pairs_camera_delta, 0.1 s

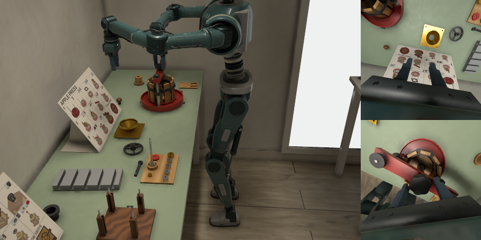R -116 -306 1990, 5 87 49, -61 -37 71, 64. L -317 -263 1732, 4 87 50, -12 50 -86, 44. Base. Camera 973, -4 -86 -51

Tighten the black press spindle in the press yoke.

R: rotation rx=-1.4 ry=-26.2 rz=-14.6 | base forward=+0 left=+0 turn_left=+0.0
